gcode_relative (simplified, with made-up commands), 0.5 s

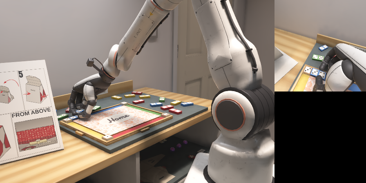R 657 -156 28, 14 38 -91, 92 -38 -2, 9, tips 24 44 155, 25 85 157, 9 62 94, -14 59 84, -31 58 76. Base. Camera 50 648 372, 39 -89 -24, -92 -40 -2

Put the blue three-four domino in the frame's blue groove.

G91 G1 X-0.4 Y0.0 Z0.5 A-0.1 B-0.4 C0.0 S9.6
M100 (thumb) -1.1 -4.7 2.1
M100 (index) -0.2 4.0 1.3
M100 (middle) 0.0 0.1 -0.8
M100 (ring) -0.2 0.0 -0.7
